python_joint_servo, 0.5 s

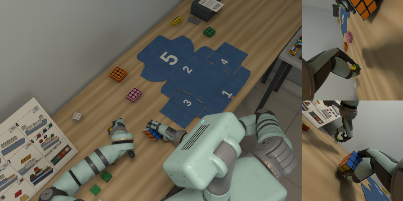R joints 42 45 -67 130 -3 -76 99, 450 -41 37, 53 24 -81, 75 32 58, 49, tips 13 16 103, 19 78 105, 6 78 105. L joints 64 48 -64 118 44 -92 52, 538 111 58, 47 42 -78, -67 74 -1, 6, tips 13 -25 104, 14 -52 105, 6 -37 55. Torso joints 184. Base. Camera -49 246 1185, 47 -26 -84, -49 -87 -1
right.servo_j([0.741, 0.792, -1.169, 2.265, -0.048, -1.323, 1.724])
right.gripper.move(0.049)
right.move_thumb(0.013, 0.016, 0.103)
right.move_index(0.019, 0.078, 0.105)
right.move_middle(0.006, 0.078, 0.105)
left.servo_j([1.121, 0.832, -1.119, 2.063, 0.768, -1.602, 0.907])
left.gripper.move(0.006)
left.move_thumb(0.013, -0.025, 0.104)
left.move_index(0.014, -0.052, 0.105)
left.move_middle(0.006, -0.037, 0.055)
torso.move(0.184)
base.move(0.000, 0.000, 0.000)

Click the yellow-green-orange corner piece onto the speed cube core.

right.servo_j([0.765, 0.782, -1.146, 2.268, 0.048, -1.353, 1.696])
right.gripper.move(0.035)
right.move_thumb(0.018, 0.059, 0.083)
right.move_index(0.018, 0.044, 0.100)
right.move_middle(0.005, 0.045, 0.096)
left.servo_j([1.044, 0.659, -1.289, 2.179, 0.481, -1.989, 0.983])
left.gripper.move(0.000)
left.move_thumb(0.015, -0.036, 0.101)
left.move_index(0.015, -0.042, 0.103)
left.move_middle(0.006, -0.038, 0.053)
torso.move(0.183)
